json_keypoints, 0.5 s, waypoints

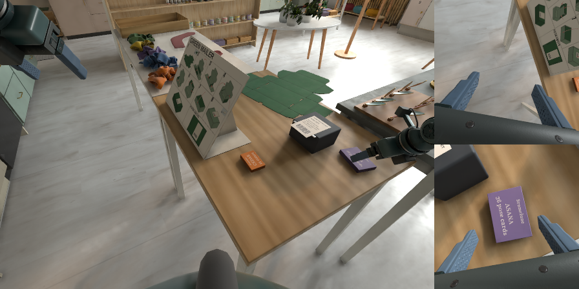R 568 -468 58, 48 10 -87, 21 -98 0, 92. L 500 302 356, 51 -1 -86, -1 -100 1, 81. Base. Head 0 43. Camera 112 0 531, 73 0 -68, 0 -100 0
{"right": {"points": [510.0, -480.2, 162.3, 555.8, -413.1, 57.7, 579.4, -522.6, 57.8]}, "left": {"points": [439.5, 303.4, 459.9, 500.0, 251.8, 356.8, 500.7, 352.8, 356.1]}, "base": [0.0, 0.0, 0.000], "head": [0.000, 0.752]}

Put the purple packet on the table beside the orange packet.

{"right": {"points": [542.3, -479.5, 119.7, 588.6, -412.7, 15.1, 611.4, -522.4, 15.2]}, "left": {"points": [440.1, 303.4, 459.8, 500.5, 251.8, 356.6, 501.2, 352.8, 356.0]}}
